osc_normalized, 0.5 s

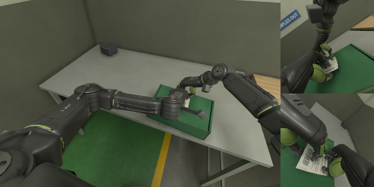R 613 -28 106, 0 2 -100, 34 94 2, 25, tips 15 27 124, 21 67 125, 4 66 125, -13 68 122, -28 69 109. L 538 -21 118, 35 -14 -92, -93 4 -36, 20, tips 15 -29 125, 21 -63 125, 4 -63 125, -12 -64 122, -28 -66 110. Base. Head 21 46. Camera 100 29 596, 65 25 -72, 36 -93 0

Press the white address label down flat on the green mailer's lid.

[0.000, 0.003, -0.053, 0.000, 0.000, 0.000, 0.48, 0.000, 0.000, 0.000, 0.000, 0.000, 0.000, 0.000, 0.000, 0.000, 0.000, 0.000, 0.000, 0.000, 0.000, 0.000, 0.000, 0.000, -0.002, 0.000, 0.000, 0.000, 0.60, 0.000, 0.000, 0.000, 0.000, 0.000, 0.000, 0.000, 0.000, 0.000, 0.000, 0.000, 0.000, 0.000, 0.000, 0.000, 0.000, 0.000, 0.000, 0.000, 0.000]
